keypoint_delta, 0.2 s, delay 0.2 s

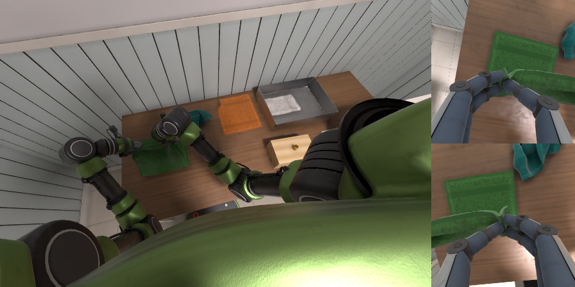R -208 638 320, -6 97 24, 98 1 19, 0, tips 0 -8 142, 12 8 144, -12 10 145. L -363 635 275, -8 94 32, 93 -4 36, 0, tips 0 8 143, 12 -7 145, -12 -7 144. Base. Camera 835, 0 90 43, 100 0 0

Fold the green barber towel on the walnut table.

R488548549502501497502501497t500514493i500490496m500488496 L485545559505506485505505486t500486493i500512495m500510496
